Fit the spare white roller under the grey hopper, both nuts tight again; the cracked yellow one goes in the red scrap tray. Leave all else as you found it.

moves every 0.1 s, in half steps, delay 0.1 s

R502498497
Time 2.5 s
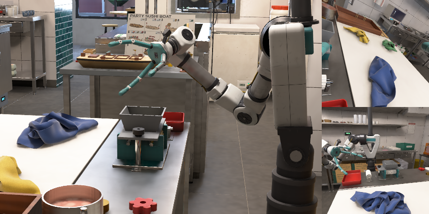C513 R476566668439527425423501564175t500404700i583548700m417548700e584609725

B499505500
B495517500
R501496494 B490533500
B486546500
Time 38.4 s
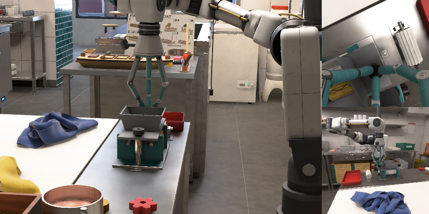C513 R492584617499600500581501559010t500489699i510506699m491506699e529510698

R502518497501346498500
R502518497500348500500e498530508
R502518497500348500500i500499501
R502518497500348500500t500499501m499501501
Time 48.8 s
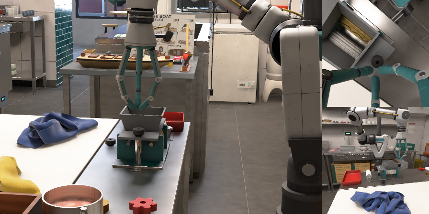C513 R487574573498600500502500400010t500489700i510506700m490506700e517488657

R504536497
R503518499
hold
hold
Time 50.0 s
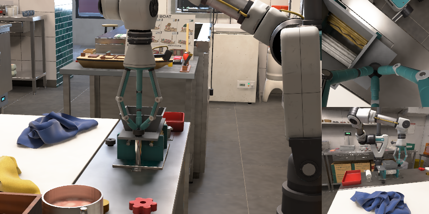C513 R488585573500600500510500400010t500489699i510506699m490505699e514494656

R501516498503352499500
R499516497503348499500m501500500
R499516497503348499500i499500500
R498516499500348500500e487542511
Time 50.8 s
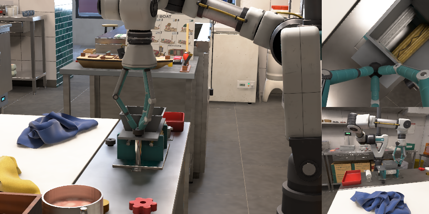C513 R488585573500600500597500523009t500490699i510507698m491505698e509506659

R501514498502348501500
R501514498500348500500
R499514497501346498500
R499514497501346498500e493534505
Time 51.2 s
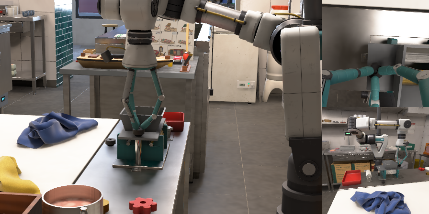C513 R488585573500600500545500589009t500490699i509507698m490505698e508511659

R502516497502346501500e494530503
R502516497500348500500e494530506
R502516497500348500500e494532506
R501516498500348500500e495528504
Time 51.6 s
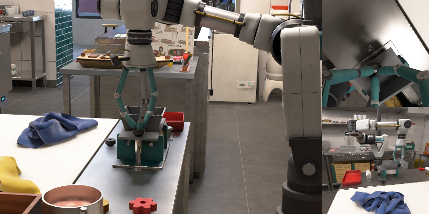C513 R488585573500600500461500592009t500490698i509507698m490505698e507515659

R501516498502346501500e495530504
R502516497502346501500e495530504
R502516497503346499500e495530502
R501516498501348498500
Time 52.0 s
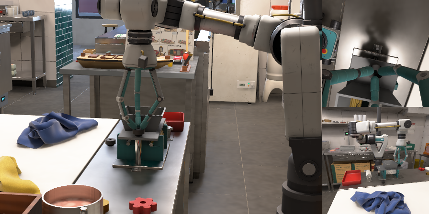C513 R488585573499600500404499529009t500490698i508507698m490505698e506519660

R501516498501348498500
R501516498500348500500
R501516498500354500500
R501516498502396501500
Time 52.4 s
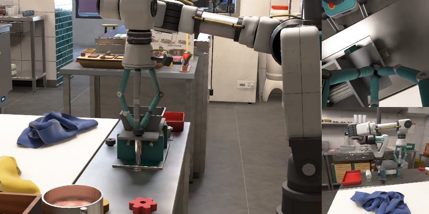C513 R488585573500600500416500445009t500490698i508507698m490504698e505522659

R501514498502442501500
R501502498
R501490498501502498500
R501488498501548498500
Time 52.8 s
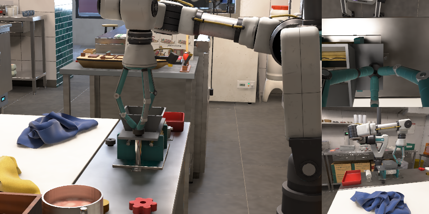C513 R487585573499600500440500420009t500489699i509507699m490504699e505523659

R502490497500598500500
R504494497500634500500i501500501m499501501e504480505
R503498499500650500500
R501498498500654500500
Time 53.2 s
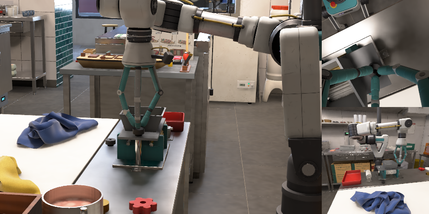C513 R488583573500600500408500462010t500488699i509506699m490505700e505521659

R501498498500654500500
R502498497500654500500
R501498498500654500500
R501500498500656500500e508476507
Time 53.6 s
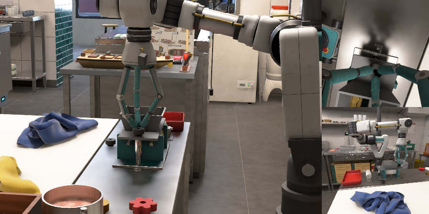C513 R488583573500600500412500548011t500488699i510506700m490506700e506518659

R501498498500656500500
R504498497500656500500
R504498497500654500500
R501500498500654500500
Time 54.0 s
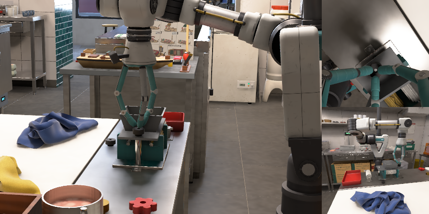C513 R488583573500600500483500599011t500488699i510506700m490506700e507513660

R501500498502654501500
R501500498502656501500e510466499
R502500497500656500500
R501498498500656500500
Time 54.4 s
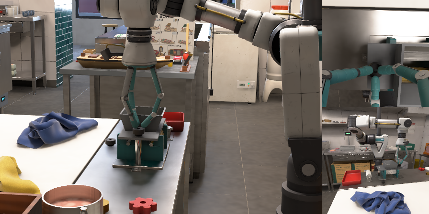C513 R488583573500600500566500575011t500488699i510506700m490506700e508509659

R501496498500654500500
R501498498500654500500
R502498497500654500500
R502500497500656500500e516458493
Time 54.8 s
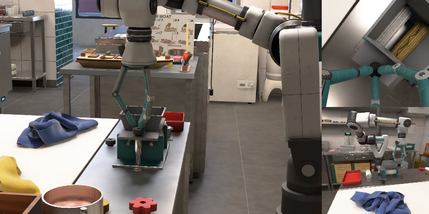C513 R487583573500600500600500495011t500488699i510506700m490506700e510503659

R501498498500656500500
R502498497500656500500
R502498497500654500500
R501500498500654500500
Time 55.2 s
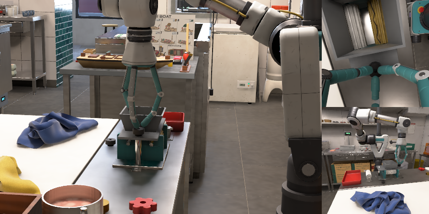C513 R488583573500600500558500419011t500488699i510506700m490506700e513496657

R501498498500646500500
R501498498500606500500
hold
R501500498500520500500
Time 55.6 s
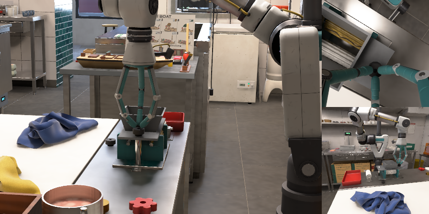C513 R488583573500600500486500401011t500488699i510506700m490506700e516489654

hold
hold
hold
R502508497
R504516497
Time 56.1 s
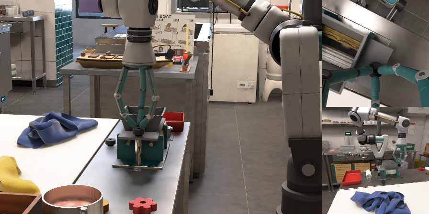C513 R487583573500600500482500402011t500488699i510506700m490506700e516488654

R504518497
R503516499500492500500
R503516499501450498500
R501516498501402498500
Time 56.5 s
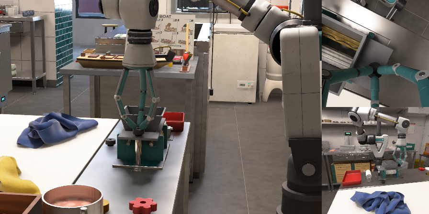C513 R488584573499600500483500402010t500488699i509505699m490505699e516489654

R501516498503366499500t500500501
R500516500502350501500i501501501m501502501
R500516500502346501500
R501516498501344498500t500500501i502500501
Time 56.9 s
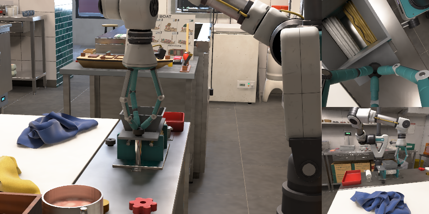C513 R488584573499600500544500410010t500489699i509506699m489505699e513495656

R501516498503344499500m501502501e483546511
R501516498503344499500e483546509
R502516497502344501500e485544510
R502516497501344498500m501501501e487546507
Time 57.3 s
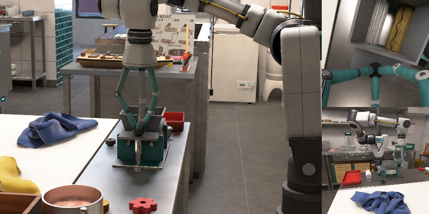C513 R488584573499600500598501478010t500489699i510506699m490506699e511501658

R501516498501342498500e486546508
R501516498501342498500e486542504
R501516498502344501500t500498501
R501516498502344501500
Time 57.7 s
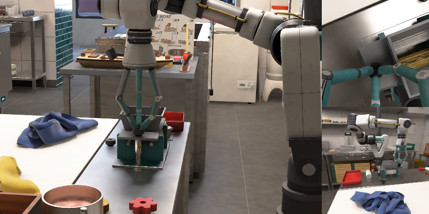C513 R488584573500600500578500563010t500490699i510506699m491506699e509507659

R501516498502344501500i501499502
R501516498501344498500t500497501
R501516498501344498500
R502518497501344498500m500501501e493536505
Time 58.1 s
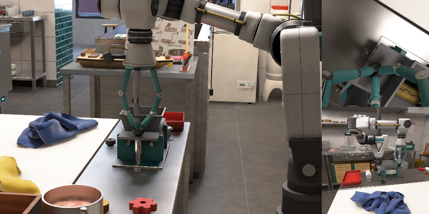C513 R488584573499600500500500600010t500490699i510506699m490506699e507512659

R502518497500344500500t500497501e494532506
R502518497500344500500i502498501e495528504
R502518497500344500500
R502518497503344499500t500496501
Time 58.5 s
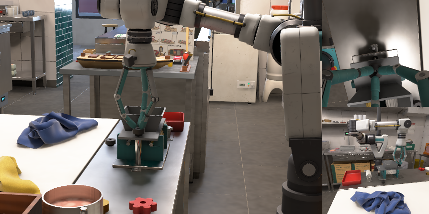C513 R488584573500600500423500563010t500490699i509507699m490506699e506516660

R502518497503344499500
R502518497503342499500
R502518497501342498500m501502501
R504518497501352498500
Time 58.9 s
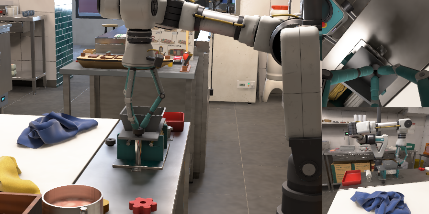C513 R487584573499600500402499479010t500489699i509506699m490505699e506520659

R504518497501394498500m501503501
R504516497501442498500i503498501
R504504497
R503492499500500500500m501504501
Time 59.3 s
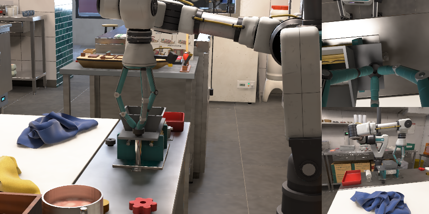C513 R487584573500600500436500423010t500489699i509506699m490505699e505522659

R504490497500546500500
R504490497500596500500i502500501e504482505
R504494497500634500500t500502500i499502500m500499500e505476503
R501496498500650500500t500502499i498502499m499498499
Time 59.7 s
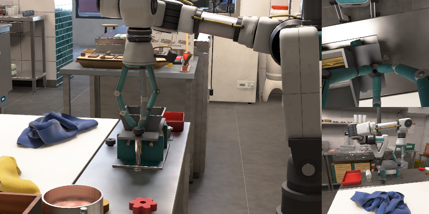C513 R488583573500600500422500437014t500486700i512504700m491508700e505521659

R501498498500654500500t500502499m499498499
R501498498500656500500
R501500498500656500500m500499500
R501500498500656500500e507476504
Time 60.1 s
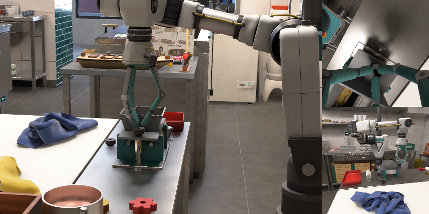C513 R488583573500600500402500519011t500488699i510506699m490506699e506517659

R501500498500654500500
R501498498500654500500
R504498497500654500500
R501500498500656500500
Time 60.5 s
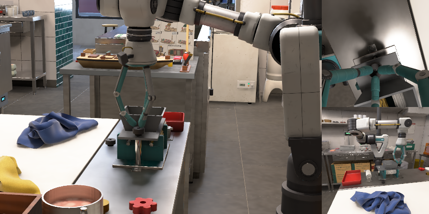C513 R488583573500600500454500589010t500488699i510506699m490506699e507513659

R501498498500656500500e509468500
R501500498500656500500
R502498497500654500500
R502498497500654500500
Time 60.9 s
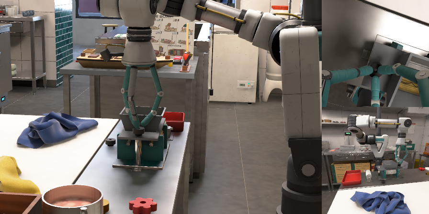C513 R488583573500600500541500591010t500488699i510506699m490506699e509508659

R504498497500654500500
R502498497500654500500
R501500498500656500500
R501498498500656500500e516456488
